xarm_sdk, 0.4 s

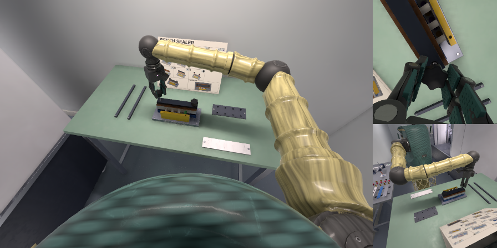R 734 107 156, 0 -1 -100, -50 86 -1, 36. Base. Head -3 54. Camera 124 -4 695, 59 -3 -81, -5 -100 0
arm.set_servo_cartesian([734.1, 106.7, 156.1, -179.7, -0.2, -149.9])
arm.set_gripper_position(272)
base.move(0.0, 0.0, 0.0)
head.move(-3.1, 53.9)

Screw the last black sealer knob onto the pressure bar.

arm.set_servo_cartesian([734.4, 107.1, 138.8, -179.9, -0.2, -149.7])
arm.set_gripper_position(227)
base.move(0.1, 0.1, 0.0)
